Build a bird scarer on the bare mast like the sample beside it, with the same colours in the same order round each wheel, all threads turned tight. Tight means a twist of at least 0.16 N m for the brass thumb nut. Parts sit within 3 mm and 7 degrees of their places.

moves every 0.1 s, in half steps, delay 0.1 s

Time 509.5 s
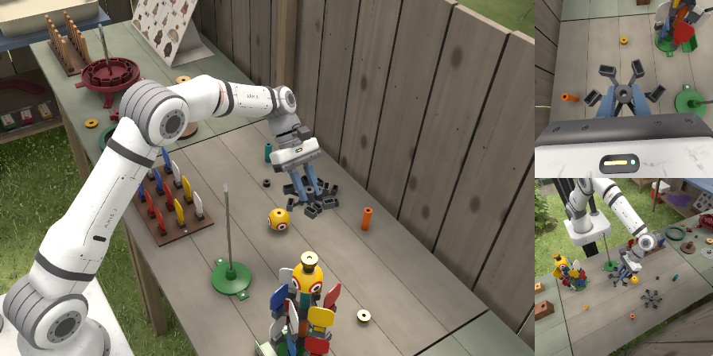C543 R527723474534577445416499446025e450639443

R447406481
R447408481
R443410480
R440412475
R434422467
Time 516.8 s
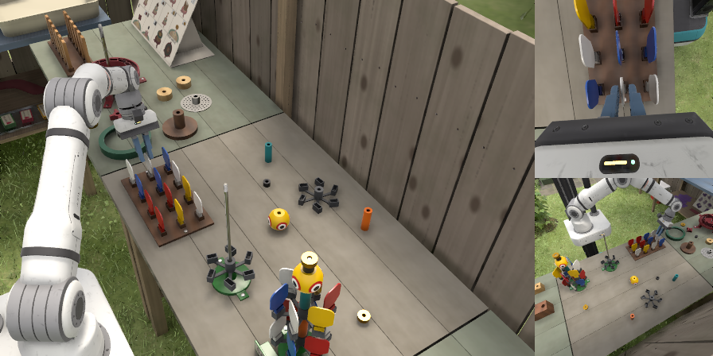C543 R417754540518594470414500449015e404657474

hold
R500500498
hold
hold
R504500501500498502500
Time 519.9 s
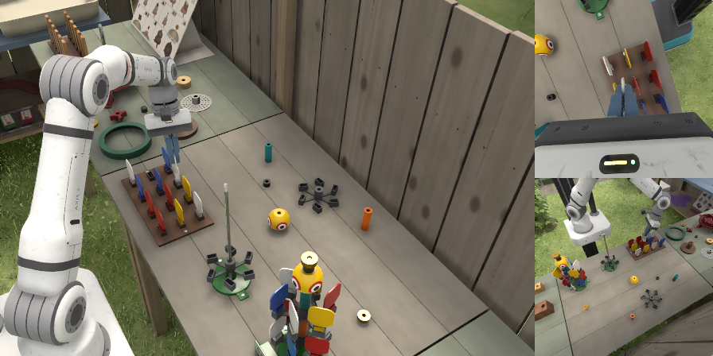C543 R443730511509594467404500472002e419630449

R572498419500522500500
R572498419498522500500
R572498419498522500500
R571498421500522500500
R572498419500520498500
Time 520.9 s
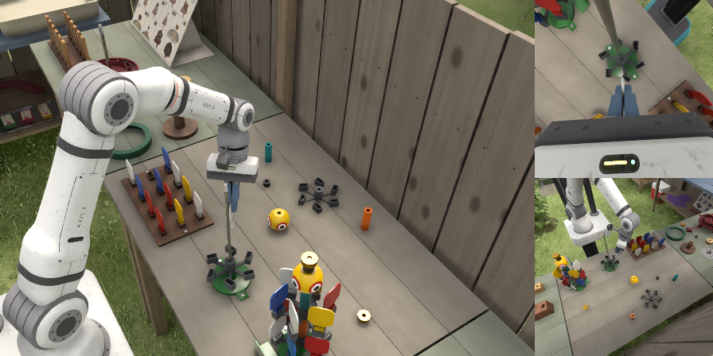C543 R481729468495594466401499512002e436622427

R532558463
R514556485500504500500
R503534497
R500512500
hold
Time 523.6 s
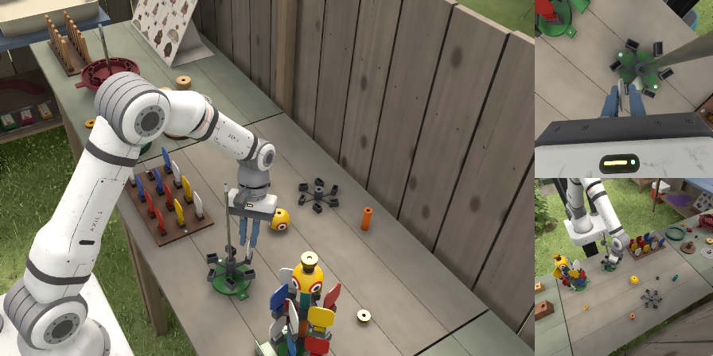C543 R491748458492594467403500522015e447628431

R502474509
R503448519
R498428534500498500500
R488424547500494500500
R466448560500486500500
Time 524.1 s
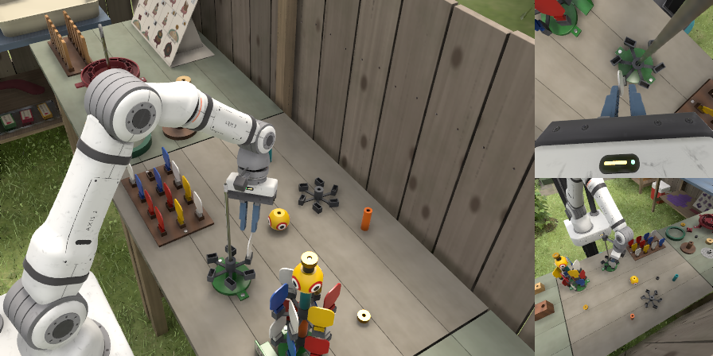C543 R491739462492594467402500522015e444626429

R444480568500478500500
R429502571500474500500
R425512570500474500500
R423516567500474500500
R423516569500474500500
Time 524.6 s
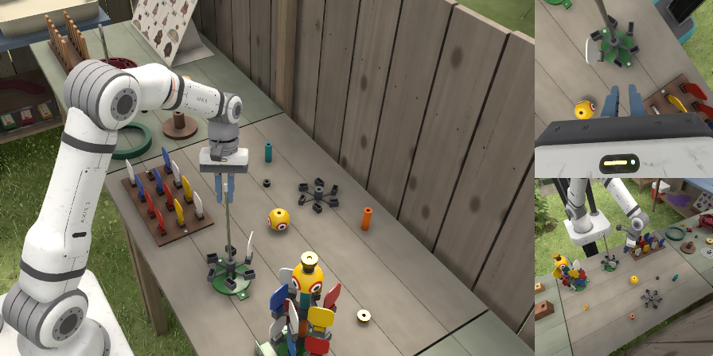C543 R477733479499594466400500503015e434625435

R423512569500474500500
R423510569500474502500
R423506569500474502500
R422506571500476500500
R422504571502476500500
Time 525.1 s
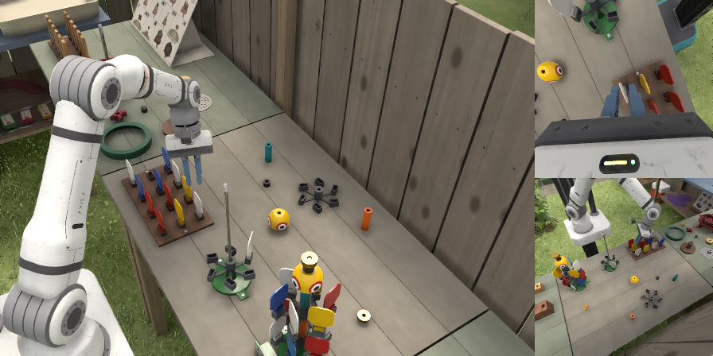C543 R454736500508594466403500476015e424629446

R423504569502476500500
R423504569500476502500
R425508570500476502500
R430526565500478500500
R439544555500480500500
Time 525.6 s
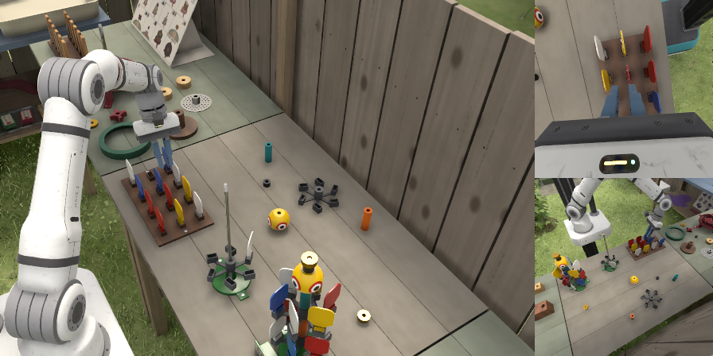C543 R436738517514594468410499457015e414635456

R460562535500488500500
R483572516502494500500
R497568503
R500554500
R500530500
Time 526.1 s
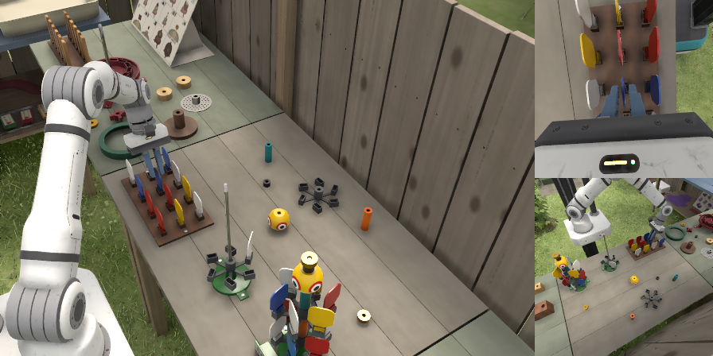C543 R427753525518594470415500448015e409645466

R500510498
hold
hold
R500500500500500500485
hold
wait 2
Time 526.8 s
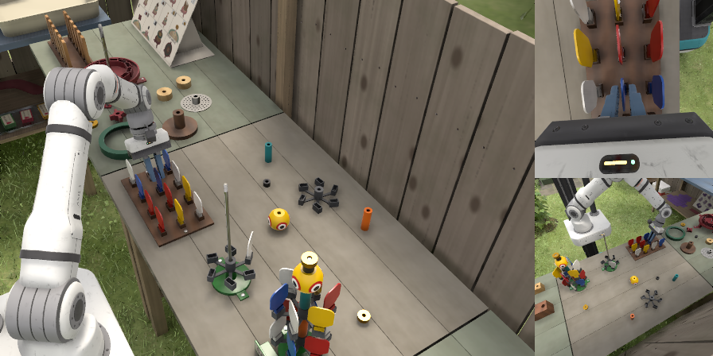C543 R427758525518594470414500448015e409647467

hold
hold
R500494500
R500470500
R500440500
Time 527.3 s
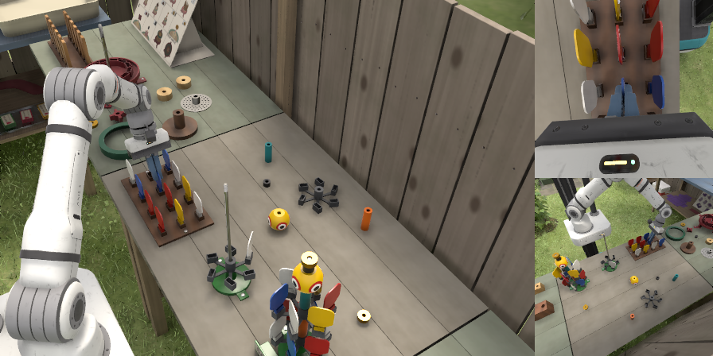C543 R427757525518594470414500448002e409647467

R503412495
R512398486
R529402466498498500500
R545420445498494500500
R557448428500494500500
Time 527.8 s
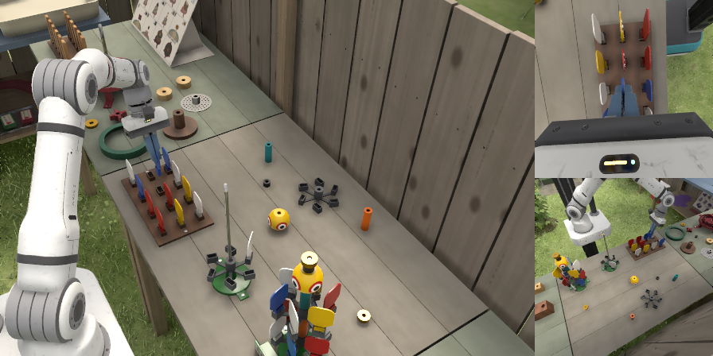C543 R430735522518594470415500448002e410636457

R568472418500492500500
R573490413498492500500
R573498413498490500500
R575500414500490500500
R575500414500488500500
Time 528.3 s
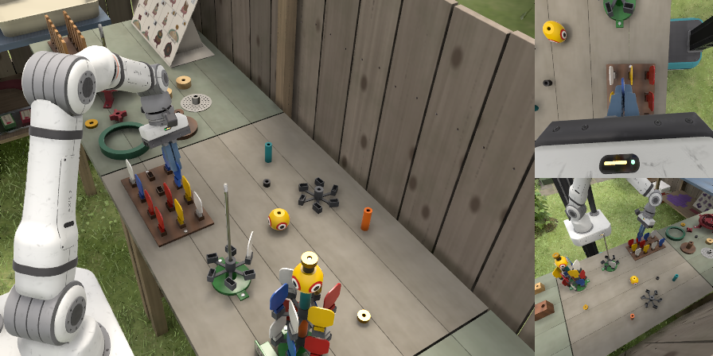C543 R445728503520594471418499442002e416623440

R577502414500488500500
R577502416498486500500
R579504417498486500500
R578508419500486498500
R570526427500486498500
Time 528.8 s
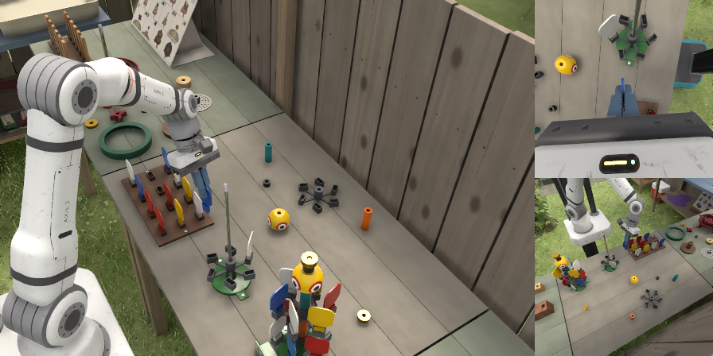C543 R468729478522594474427499432002e421617426

R559548438498488500500
R538562462498492500500
R517560484
R501536496
hold
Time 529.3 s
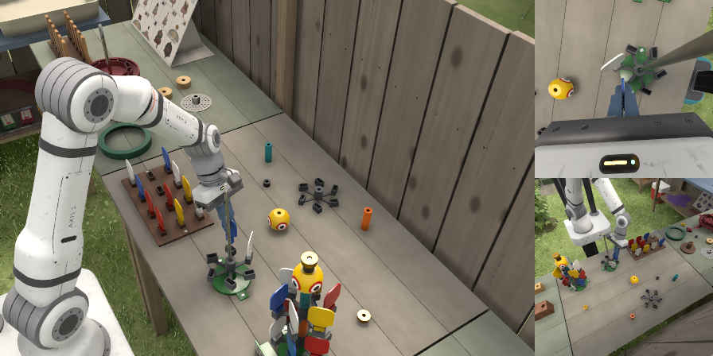C543 R481741464525594476433499426002e429618425

R500500500
hold
hold
R500504500
R502510500502500500500
R502516500
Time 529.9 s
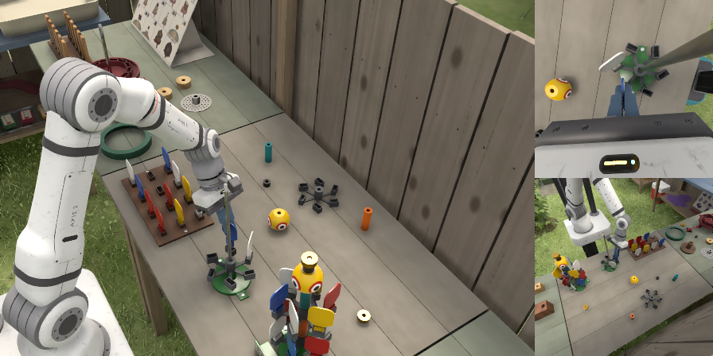C543 R481743464525594476433499426002e429619426

R500520500500502500500
R500520500500506500500
R504516499500510500500
R509510498500522500500
R513504497500532500500
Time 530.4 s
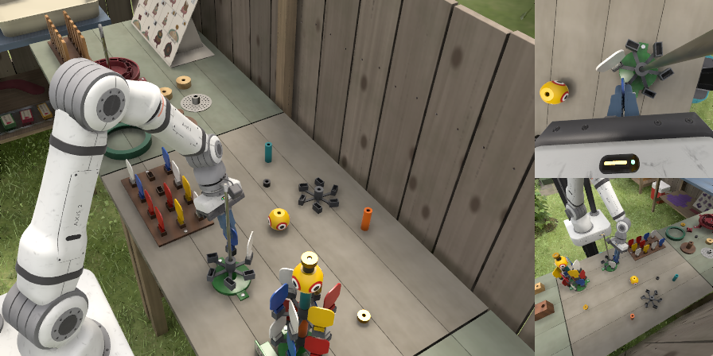C543 R481748464524594476430499429002e432621429

R515500498500536500500
R516500496500538500500
R516500494500540500500
R516498494500540500500
R515500491500538500500
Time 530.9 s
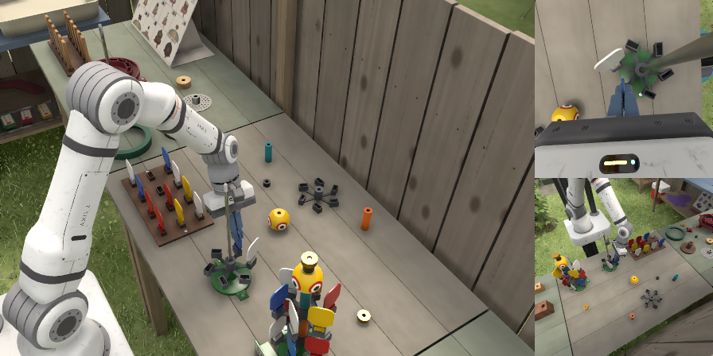C543 R485748463514594469410499456002e437624432

R513500491500536500500
R510500492500532500500
R508498494498524500500
R505498497500514500500
R502500499500504500500
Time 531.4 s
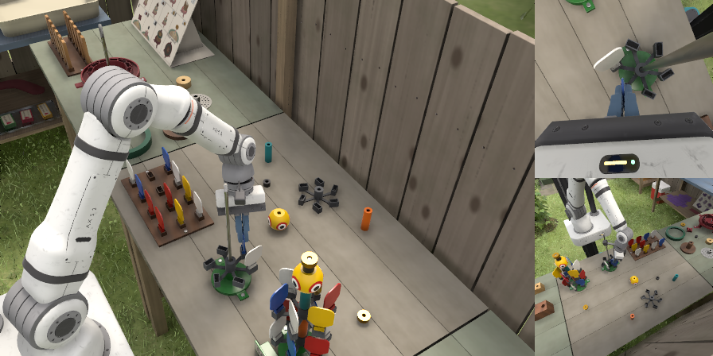C543 R488748461505594466401499484002e442627432

R500500500
hold
hold
hold
R500500500500500500513
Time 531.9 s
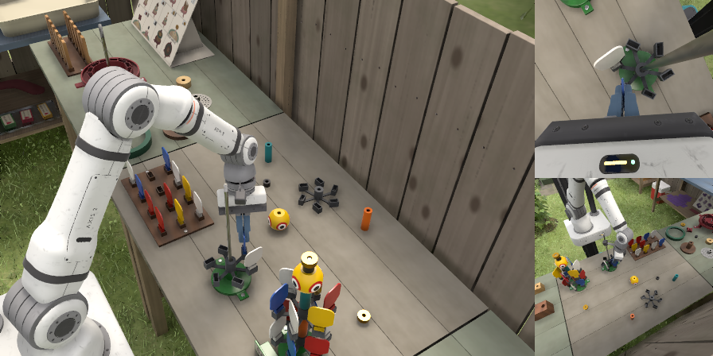C543 R488748461504594466401499487002e442627432

hold
hold
hold
hold
hold
R498474508
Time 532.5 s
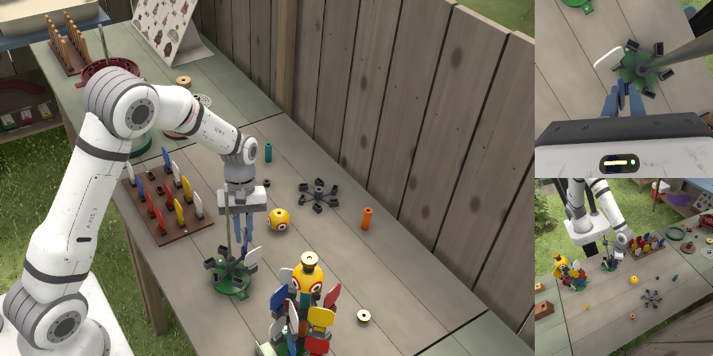C543 R489748461504594466401499487015e442627432

R495448519
R485428533500498500500
R471426540500494500500
R444450542500486500500
R418484537500480500500
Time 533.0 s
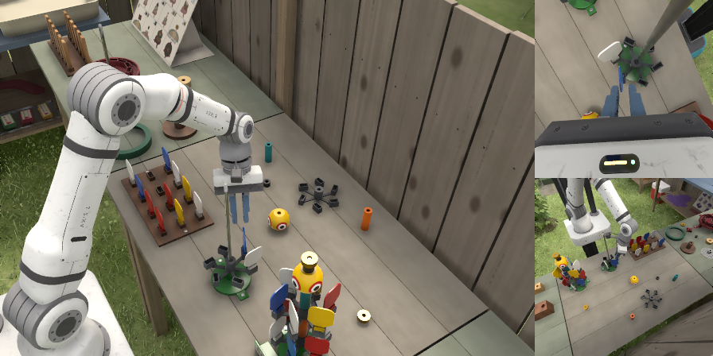C543 R486735468505594466401499485015e436623430

R405508534500478500500
R401516533500478500500
R401518533500478500500
R401514535500478502500
R400510537500480502500
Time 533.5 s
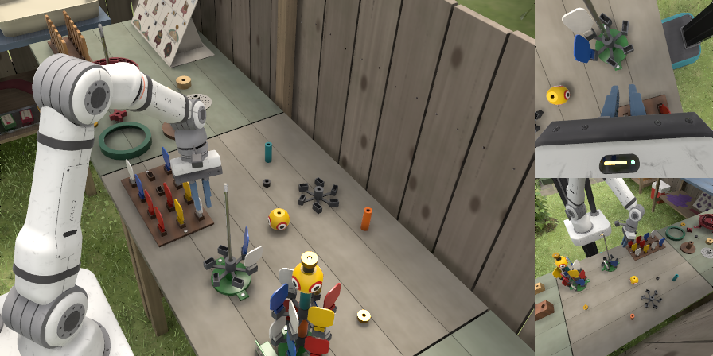C543 R461735477512594467406500466015e423620432

R400512537500482500500
R407526534500482500500
R418544529500484502500
R448564518
R477574509501496502500
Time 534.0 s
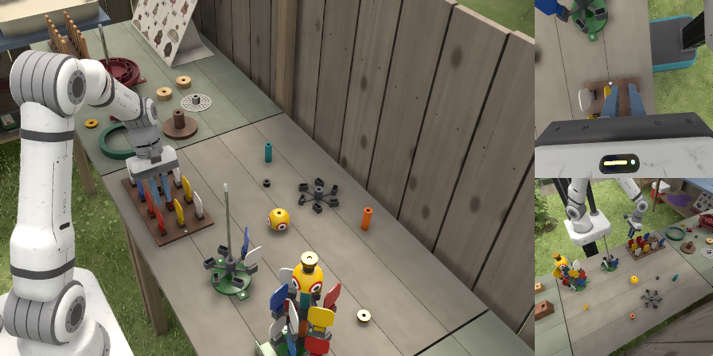C543 R436741486518594469413500450015e413622438

R495570503
R500556500
R500532498
hold
R500500500
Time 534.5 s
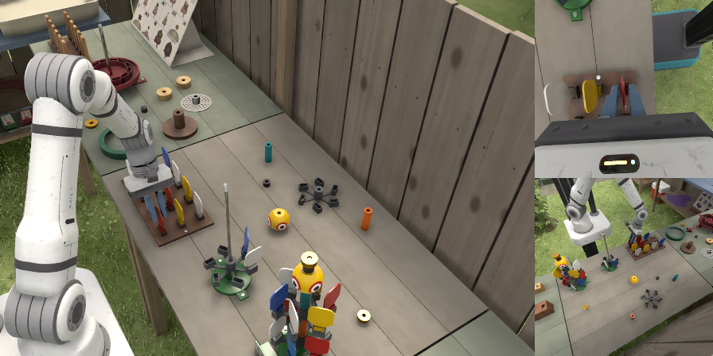C543 R433757487517594470414499448015e413628448

hold
hold
hold
R500498500500500500485
hold
R500500500
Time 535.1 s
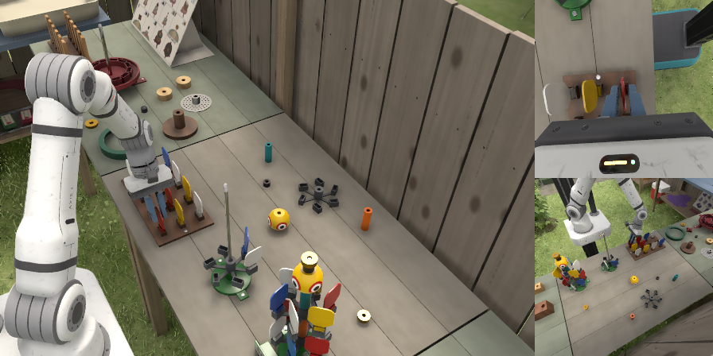C543 R433757487517594470414499448015e413628448

hold
hold
hold
R500486498
R502460499
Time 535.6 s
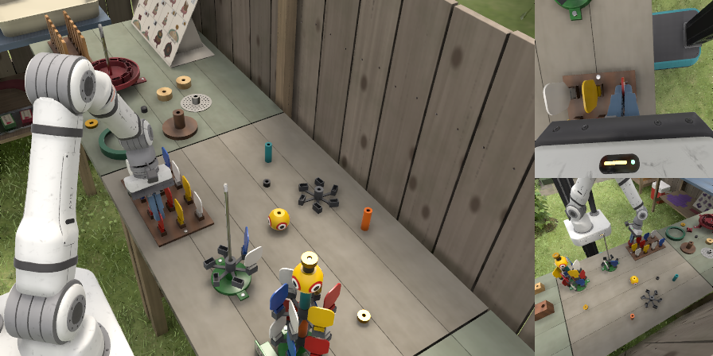C543 R433757487517594470414499448002e413628448

R515438491500494498500
R538430479500484500500
R562440466500474500500
R581460456500468500500
R588474452498464500500
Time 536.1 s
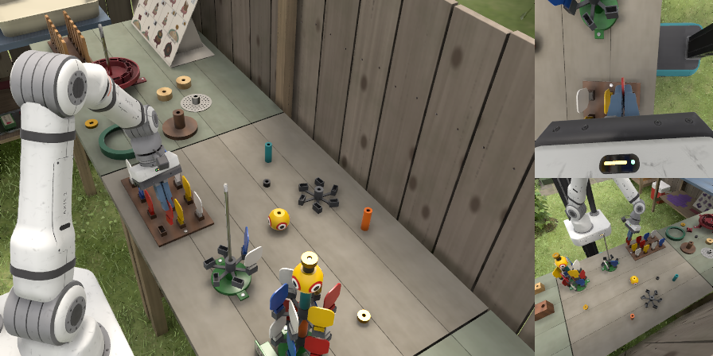C543 R443742482521594473422499437002e414620436

R591476451498462500500
R591470451500462498500
R591466451500462498500
R584476453500464500500
R576498459500468500500
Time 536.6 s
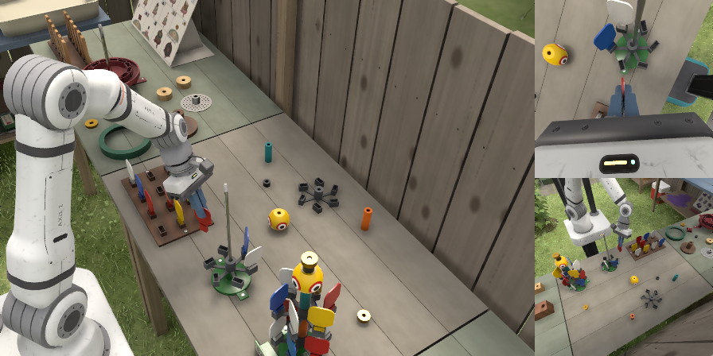C543 R465735470528594481446499416002e419615421

R555524470500478498500
R528544486500488498500
R509542496
R502522499
R500506500500500500500
